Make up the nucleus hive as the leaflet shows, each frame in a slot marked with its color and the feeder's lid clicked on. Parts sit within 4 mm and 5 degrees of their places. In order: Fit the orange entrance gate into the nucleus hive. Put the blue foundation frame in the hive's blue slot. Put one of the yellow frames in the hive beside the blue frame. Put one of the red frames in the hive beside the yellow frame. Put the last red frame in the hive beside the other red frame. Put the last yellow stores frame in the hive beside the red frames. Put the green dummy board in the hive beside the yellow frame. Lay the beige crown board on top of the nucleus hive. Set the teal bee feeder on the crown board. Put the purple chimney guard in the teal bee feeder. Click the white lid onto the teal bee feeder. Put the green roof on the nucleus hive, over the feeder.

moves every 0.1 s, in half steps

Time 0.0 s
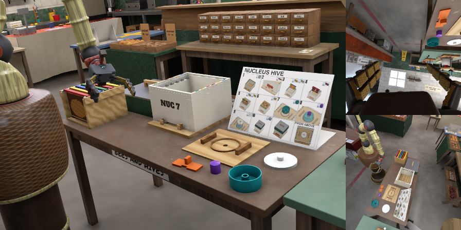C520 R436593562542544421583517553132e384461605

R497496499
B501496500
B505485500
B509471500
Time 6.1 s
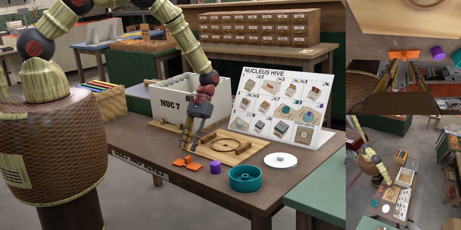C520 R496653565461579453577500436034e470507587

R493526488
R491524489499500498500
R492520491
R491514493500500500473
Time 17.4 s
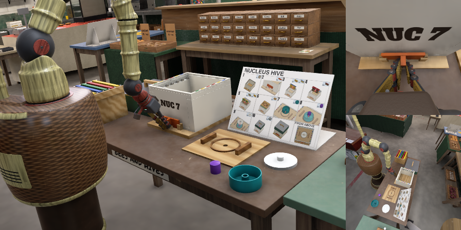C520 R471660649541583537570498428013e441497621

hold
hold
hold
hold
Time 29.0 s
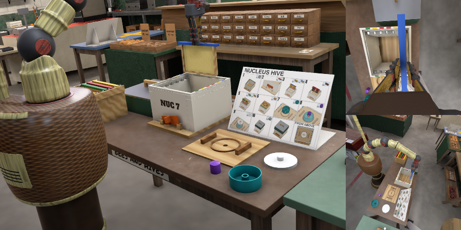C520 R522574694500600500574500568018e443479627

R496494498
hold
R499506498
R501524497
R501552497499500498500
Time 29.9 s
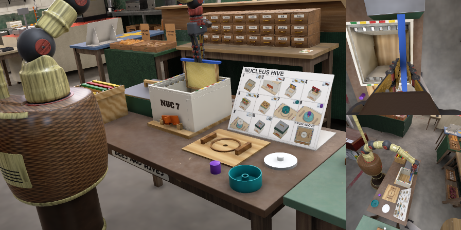C520 R523596694501600499574500568018e446488630

R496588498
R496572498
R496558498
R497544499
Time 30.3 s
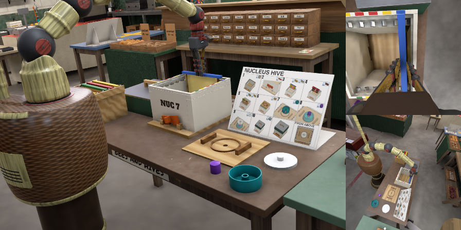C520 R523613694501600499574500568018e449497632

R497534499
R497524499
R496520498
R497514499
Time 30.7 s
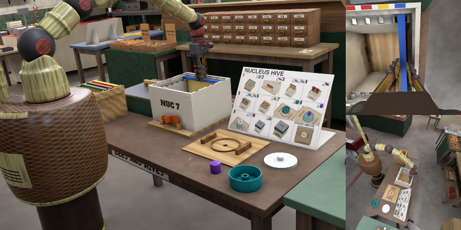C520 R523621694501600499574500568018e450501633

R497508499
R497504499
hold
hold
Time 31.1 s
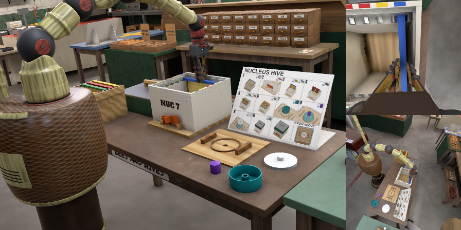C520 R522622694500600499574500567018e450502633

hold
R497478499
R497458499
R497434499
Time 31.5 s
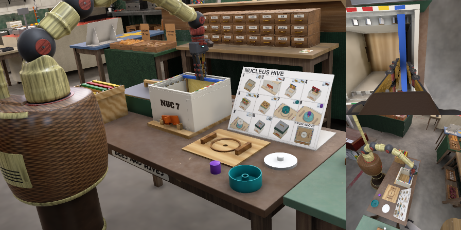C520 R523617694501600499574500568018e450500633

R496418498
R496402498
R496390498
R496386498
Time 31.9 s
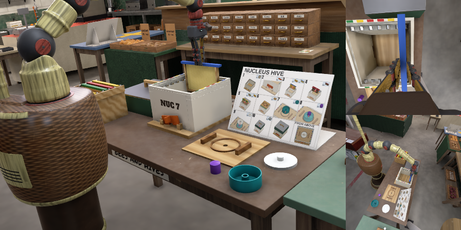C520 R523596694501600500574499568018e446489630

R495386499
R495386499
R488390500
R458410508
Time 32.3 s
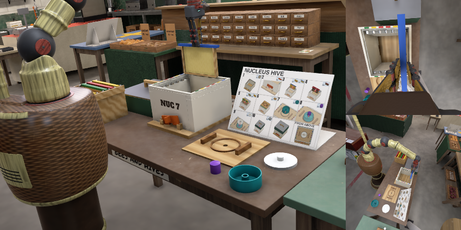C520 R521573694501600500574499568018e443479627

R423434515
R398464521
R392482522
R391498520
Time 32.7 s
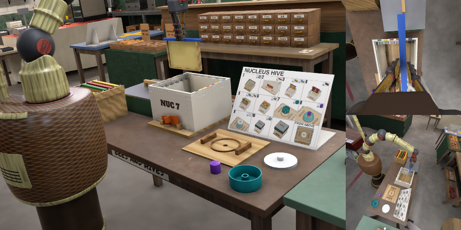C520 R500567699502600499574499568018e430467626

R391504520
R392504522
R392502522
R391504520
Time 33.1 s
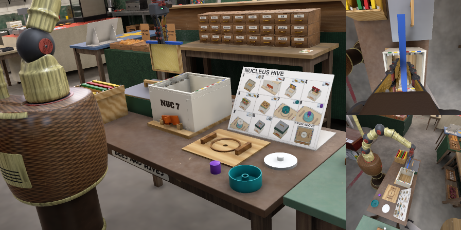C520 R477569704502600499574499568018e418460625

R391504520
R392504522
R394504521
R394504521
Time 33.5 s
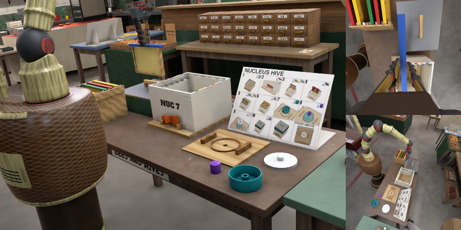C520 R454570710502600499574499568018e407455626

R393504519
R394502521
R396502520
R396504520
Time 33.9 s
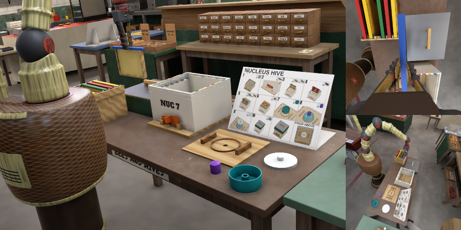C520 R430572715502600499574499568018e396453627

R395504518
R394504521
R394502521
R395504518
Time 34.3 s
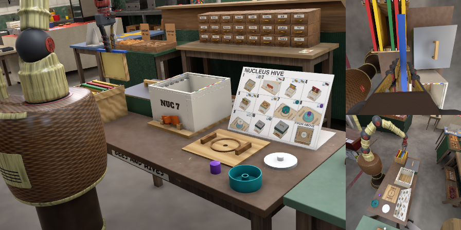C520 R410574720502600499574499568018e387452629

R395504518
R396502520
R397502522
R405502519
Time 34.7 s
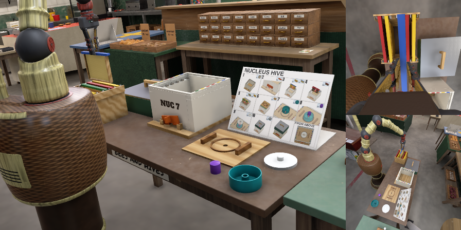C520 R384575725502600499574499568018e377454632

R416502515
R433500512
R449498507
R464498505
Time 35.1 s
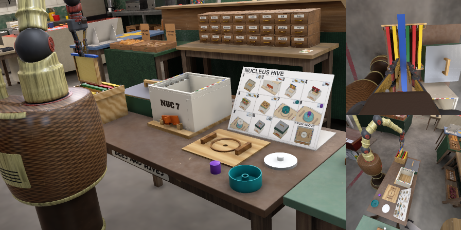C520 R370576728501600499574499568018e371455635

R474498504
R482498501
R488496500
hold
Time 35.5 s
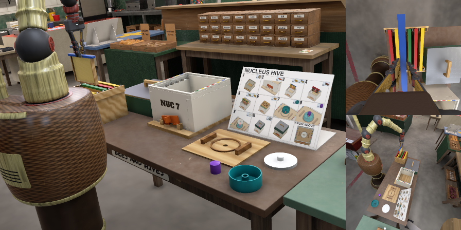C520 R366577729501600499574500568018e369456635

hold
hold
R501496497
hold
hold
